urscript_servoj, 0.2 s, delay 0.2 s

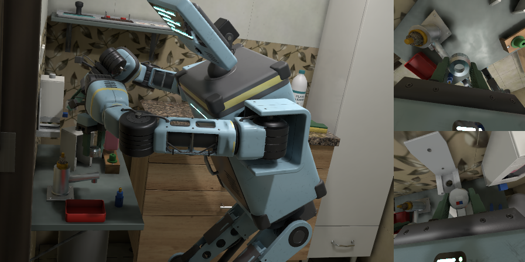R joints 100 69 -54 129 -118 87 57, 517 -331 983, 61 -4 -79, -6 -100 0, 41. L joints 115 -9 -80 76 -98 99 30, 460 -126 897, 0 0 -100, -80 -60 0, 46. Torso joints 357. Base. Camera 672 1279 1441, -35 -89 -30, -94 32 14
servoj([1.7409, 1.2123, -0.9422, 2.2541, -2.0601, 1.5261, 1.0005]) # right
rq_move(160) # right
servoj([2.0027, -0.1523, -1.3928, 1.3262, -1.7177, 1.7360, 0.5303]) # left
rq_move(148) # left
set_torso([0.357])
set_base([0.000, 0.000, 0.0000])

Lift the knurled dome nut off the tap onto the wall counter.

rq_move(183) # right
servoj([1.8645, -0.1977, -1.5101, 1.4489, -1.8160, 1.6447, 0.7848]) # left
rq_move(169) # left
